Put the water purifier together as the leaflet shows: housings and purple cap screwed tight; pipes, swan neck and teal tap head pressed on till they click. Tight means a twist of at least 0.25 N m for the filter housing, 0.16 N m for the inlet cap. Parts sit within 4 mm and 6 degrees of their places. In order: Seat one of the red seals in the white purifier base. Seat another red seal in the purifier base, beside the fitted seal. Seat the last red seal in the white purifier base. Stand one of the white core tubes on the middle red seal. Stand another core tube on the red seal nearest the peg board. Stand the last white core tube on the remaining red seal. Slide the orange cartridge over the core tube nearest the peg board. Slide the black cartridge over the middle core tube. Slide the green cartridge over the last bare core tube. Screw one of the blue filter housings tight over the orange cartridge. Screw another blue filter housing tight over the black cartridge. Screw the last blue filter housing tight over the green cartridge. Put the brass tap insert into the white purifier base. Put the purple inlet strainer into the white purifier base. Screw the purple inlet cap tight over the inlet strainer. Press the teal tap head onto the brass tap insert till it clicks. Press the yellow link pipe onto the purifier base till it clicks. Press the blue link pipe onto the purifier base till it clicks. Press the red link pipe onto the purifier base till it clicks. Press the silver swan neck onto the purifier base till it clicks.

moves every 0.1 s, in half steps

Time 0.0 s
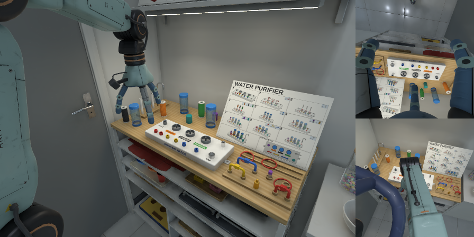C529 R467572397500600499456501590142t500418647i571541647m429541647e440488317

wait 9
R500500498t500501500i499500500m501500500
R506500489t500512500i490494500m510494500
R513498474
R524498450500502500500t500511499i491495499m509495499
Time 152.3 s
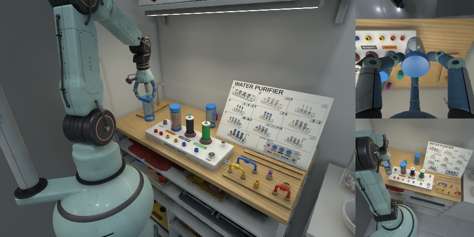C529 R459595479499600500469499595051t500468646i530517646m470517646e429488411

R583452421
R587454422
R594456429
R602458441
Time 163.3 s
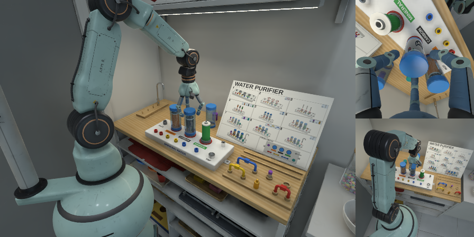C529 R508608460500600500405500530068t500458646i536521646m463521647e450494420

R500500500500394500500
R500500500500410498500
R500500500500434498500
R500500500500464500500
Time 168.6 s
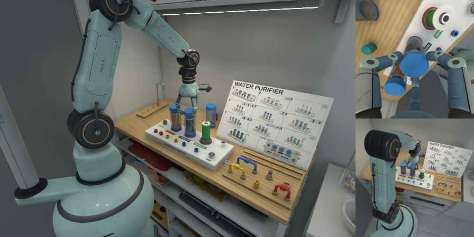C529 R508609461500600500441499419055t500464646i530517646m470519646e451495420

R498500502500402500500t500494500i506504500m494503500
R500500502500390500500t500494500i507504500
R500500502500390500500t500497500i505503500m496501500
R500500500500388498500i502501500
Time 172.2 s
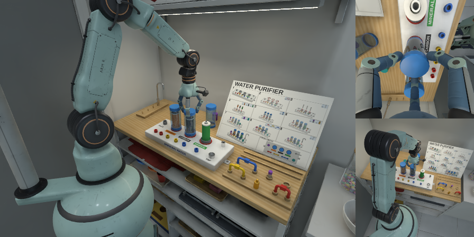C529 R508609461500600500404499472053t500465646i530517646m471517646e451495420

R500500498500578500500t500523492i474486489m526485488
R500498498500598500500i475486489
R498498498500608500500
R498498498500610500500i476485489
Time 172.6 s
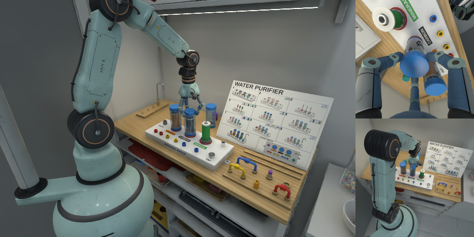C529 R508609461500600500408500540051t500466646i529517646m471517646e451495420

R498498498502610502500m525485488
R496498497502608502500
R496498497500610500500
R496498497500610500500
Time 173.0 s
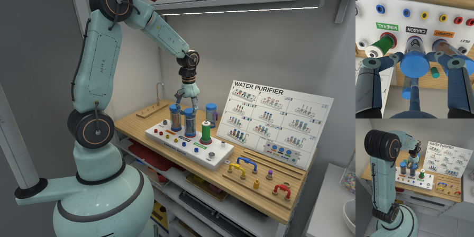C529 R508609461500600500468500595051t500467646i529518646m471517646e451494420

R496498499502608502500
R496498499502610502500
R496498499500610500500
R496498499500608500500
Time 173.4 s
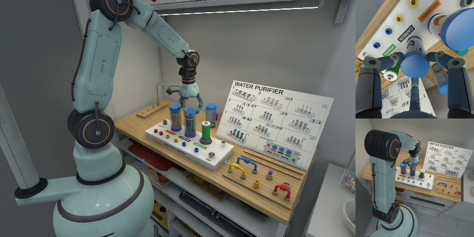C529 R508609461500600499549501587051t500467646i529518646m471517646e451495420

R496498499502608500500t500520492i476483489m525484488
R496498499502608500500
R496498501502610500500
R496498501502608500500
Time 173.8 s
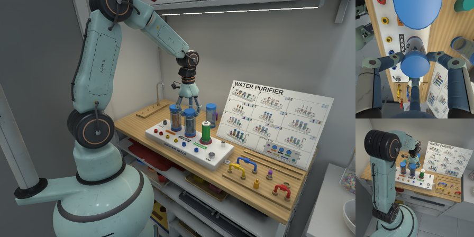C529 R508609461500600500597500523051t500468646i529518646m472518646e451495420

R498498502502608500500
R498498502500610500500
R498498502500610502500
R498498502502608500500i475483488m524482488
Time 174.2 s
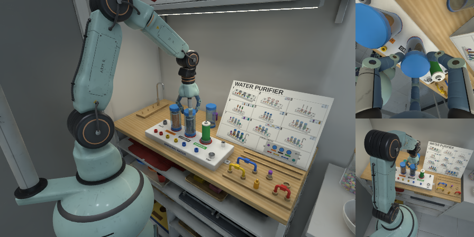C529 R508610461500600499583500444051t500468646i530518646m472518646e451495420

R498498502502612500500
R500498502502610500500
R500498500500608500500
R500498500500610500500
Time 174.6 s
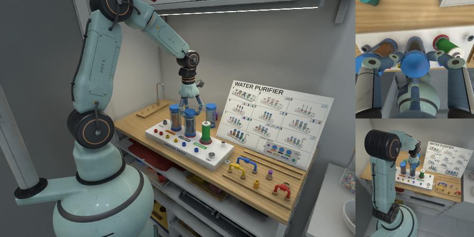C529 R508610461500600499514499401051t500467646i530517646m472517646e451495420

R500498502502610500500
R500498500502604500500
R500498500500588500500i474485488m522482488
R500498500500564500500
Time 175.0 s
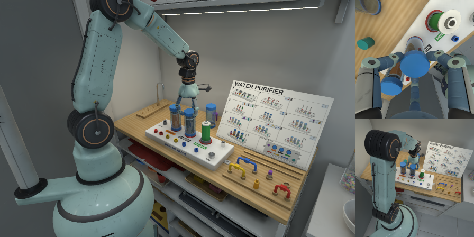C529 R508610461500600499442499418051t500466646i530517646m472517646e451495420

R500498500500538500500
hold
hold
hold
hold
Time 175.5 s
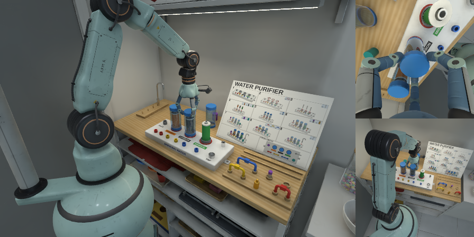C529 R508610461500600499429499429051t500466646i529517646m471516646e451495420

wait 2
R500496500
hold
Ri476484488
hold
Rt500516494i482488492m518487492
R500496500500498500500t500506498i493496498m506496498
R500496500500494500500t500499500i501501500m499500500
R500496502500480500500t500497500i503502500m498502500
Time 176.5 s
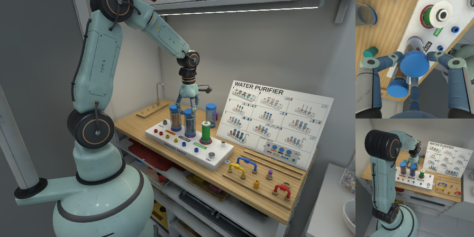C529 R508609461499600499432499426054t500465646i530518646m470517646e451495420

R498498502500462500500t500495500i504502500m496502500
R498500500500432500500t500493500i506502500m494504500
R500500500500406500500t500495500
R500500500500396500500i503501500
